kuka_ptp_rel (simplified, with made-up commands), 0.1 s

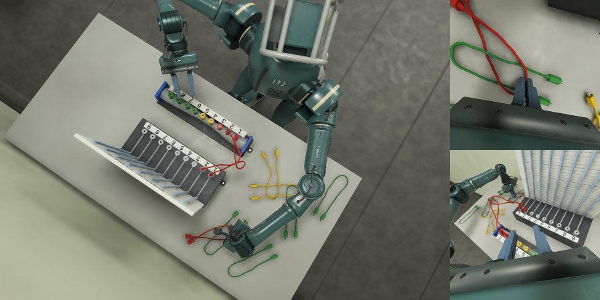R joints 130 58 -83 113 -60 65 11, 401 -109 325, 44 65 -61, 82 -57 -1, 34. L joints 100 37 -107 46 -65 85 -72, 613 340 19, 3 -20 -98, -98 -20 1, 4. Torso joints 195. Base. Camera 513 199 1187, -9 -10 -99, -73 69 0

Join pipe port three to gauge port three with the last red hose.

L: PTP_REL {A1 0.98, A2 0.64, A3 0.42, A4 0.73, A5 0.36, A6 0.25, A7 0.17}
L: GRIP(0.0)
